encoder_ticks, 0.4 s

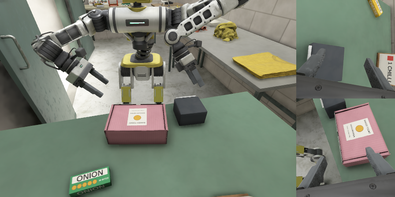R joints 68 50 -61 97 111 -73 -50, 466 -121 196, 0 70 -71, 100 0 1, 80. L joints 124 39 -129 127 -108 91 1, 420 263 186, 38 53 -76, 89 1 45, 80. Torso joints 377. Base. Camera 968 77 537, -78 -3 -62, -2 100 -2
2821,2619,1355,3149,3306,1220,1479,80,3456,2491,575,3489,824,3083,2063,80,377,0,0,2048

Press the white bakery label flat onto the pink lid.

2820,2622,1357,3149,3311,1215,1476,80,3456,2490,575,3489,825,3083,2064,80,377,0,0,2048
